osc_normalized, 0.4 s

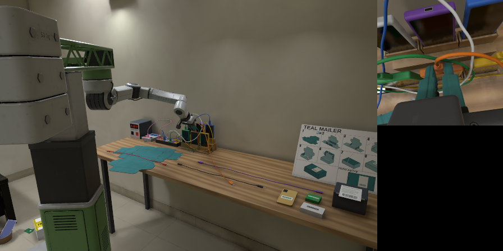R 762 -491 170, 52 -40 -76, -61 -79 0, 12. Base. Camera -946 -432 626, 97 -1 -25, -2 -100 -3

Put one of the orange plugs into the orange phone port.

[0.003, -0.005, 0.006, -0.004, -0.005, 0.002, 0.43, 0.000, 0.000, 0.000]
